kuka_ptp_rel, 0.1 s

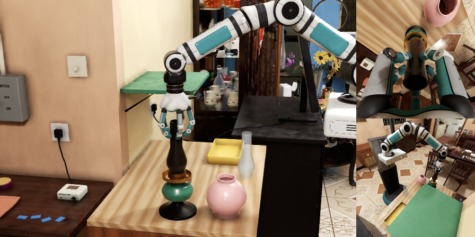R joints -25 46 72 0 61 -65, 655 283 304, 0 0 -100, 0 100 0, 41, tips 0 -29 146, 27 -9 146, 17 24 146, -16 23 146, -27 -9 146. Torso joints 853. Base. Camera 116 1706 803, 33 -90 -28, -94 -34 -2

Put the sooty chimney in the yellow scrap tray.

GRIP(24.2)
SET_thumb({thumb_x 0.0, thumb_y 6.9, thumb_z -3.2})
SET_index({index_x -9.5, index_y 3.8, index_z -6.1})
SET_middle({middle_x -6.8, middle_y -8.2, middle_z -5.1})
SET_ring({ring_x 6.5, ring_y -8.6, ring_z -5.1})
SET_little({little_x 10.4, little_y 2.8, little_z -5.1})
